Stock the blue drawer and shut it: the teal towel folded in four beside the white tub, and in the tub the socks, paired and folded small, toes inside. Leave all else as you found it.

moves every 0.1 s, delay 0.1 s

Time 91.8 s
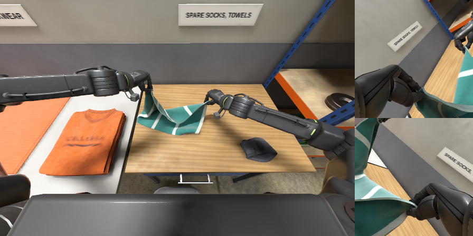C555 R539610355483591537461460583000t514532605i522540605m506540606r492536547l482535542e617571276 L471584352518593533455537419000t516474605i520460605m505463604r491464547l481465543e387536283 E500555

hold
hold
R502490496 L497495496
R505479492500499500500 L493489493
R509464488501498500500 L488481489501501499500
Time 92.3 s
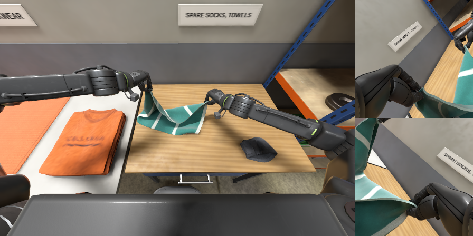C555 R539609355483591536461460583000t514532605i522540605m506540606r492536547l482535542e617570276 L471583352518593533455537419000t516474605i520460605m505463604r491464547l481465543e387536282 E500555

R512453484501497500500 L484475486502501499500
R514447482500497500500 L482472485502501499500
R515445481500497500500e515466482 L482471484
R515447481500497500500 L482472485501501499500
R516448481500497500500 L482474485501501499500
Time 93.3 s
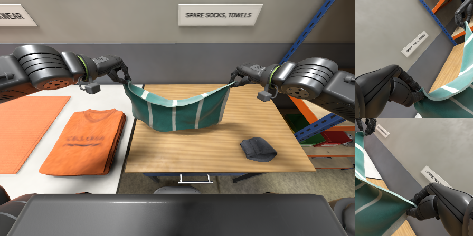C555 R553567341480591537456458579000t514532605i522540605m506539606r492536547l482535542e628549259 L456562340521591536455542421000t516474605i520460605m505463604r491464547l481465543e376535261 E500555

R514472488500498500500 L488488490501500500500
R508483493 L493493494
R504492496
R501497498
hold
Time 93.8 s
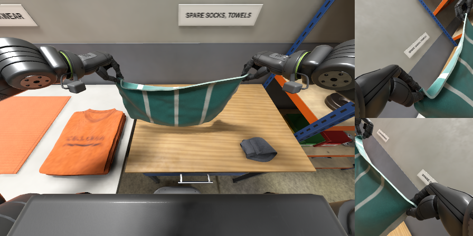C555 R558558337479591537454458578000t514532605i522540605m506539605r492536547l482535542e630546252 L452558337521591537455542421000t516474605i520460605m505463604r491464547l481465543e374538255 E500555

hold
hold
hold
B494499500
B482498499
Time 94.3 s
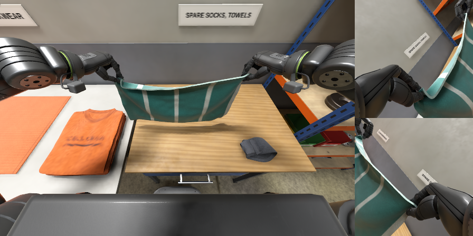C555 R558558337479591537454458578000t514532605i522540605m506539605r492536547l482535542e630546252 L452558337521591537455542421000t516474605i520460605m505463604r491464547l481465543e374538255 E500555

B469497498
B457495498
B447494498
B442494497
B441494497
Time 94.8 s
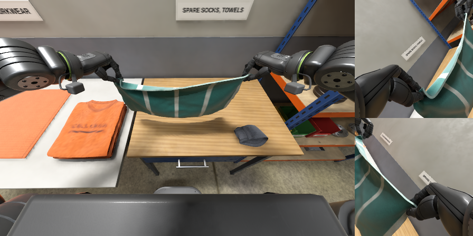C555 R558558336479591537454458578000t514532605i522540605m506539606r492536547l482535542e629546254 L452558336521591537455542422000t516474605i520460605m505463604r491464547l481465543e374538257 E500555

B444494497
B451495498
B461496498
B474497498
B488498499
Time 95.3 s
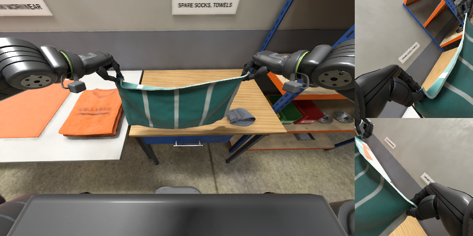C555 R558558338479591537454457578000t514532605i522540605m506539606r492536547l482535542e629546255 L452558338521590537455543422000t516474605i520460605m505463604r491464547l481465543e374538258 E500555

hold
hold
hold
hold
hold
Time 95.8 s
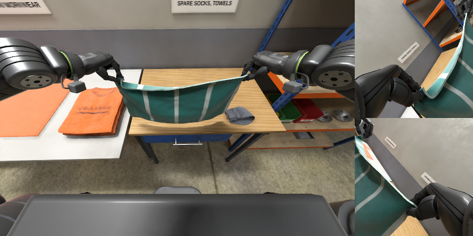C555 R558559337479591536454458578000t514532605i522540605m506539605r492536547l482535542e630546251 L452559337521591536455542421000t516474605i520460605m505463604r491464547l481465543e375537254 E500555

hold
hold
hold
hold
hold
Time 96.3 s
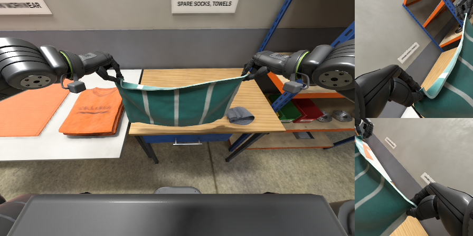C555 R558558337479591536454458578000t514532605i522540605m506539605r492536547l482535542e630546252 L452558337521591537455542421000t516474605i520460605m505463604r491464547l481465543e374537255 E500555

hold
hold
L500499499
hold
hold
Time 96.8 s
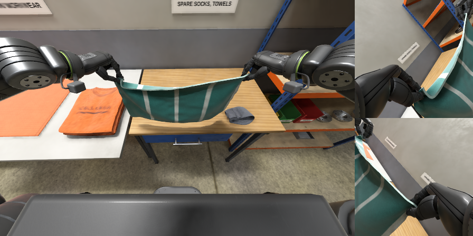C555 R558558337479591537454458578000t514532605i522540605m506539605r492536547l482535542e630546252 L452558337521591537455542421000t516474605i520460605m505463604r491464547l481465543e374538255 E500555

hold
hold
hold
hold
hold
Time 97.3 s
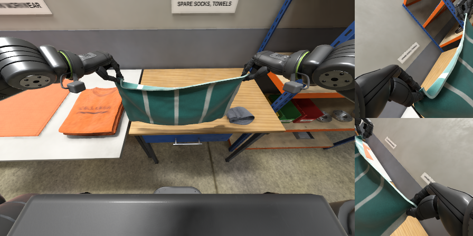C555 R558558337479591536454458578000t514532605i522540605m506539605r492536547l482535542e630546252 L452558337521591537455542421000t516474605i520460605m505463604r491464547l481465543e374537255 E500555

hold
hold
hold
hold
hold
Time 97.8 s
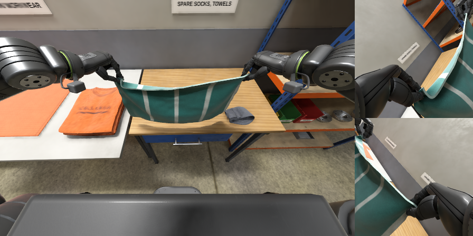C555 R558558337479591536454458578000t514532605i522540605m506539605r492536547l482535542e630546252 L452558337521591537455542421000t516474605i520460605m505463604r491464547l481465543e374537255 E500555

hold
hold
hold
hold
hold
